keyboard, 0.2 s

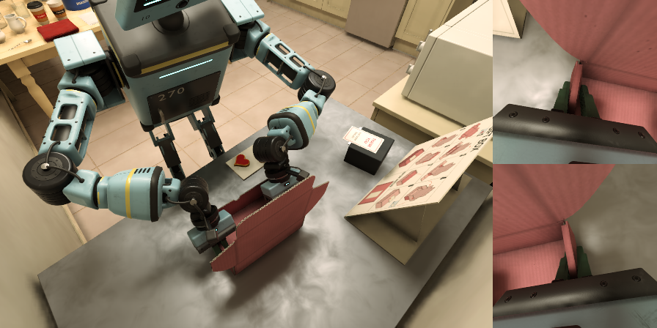R -74 729 278, 32 83 -45, -81 0 -58, 9. L 111 720 406, 31 83 -46, -82 -1 -57, 20. Base. Camera 1555, -2 77 64, 100 3 0

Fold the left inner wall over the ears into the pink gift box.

R> x2 L> r4 x5
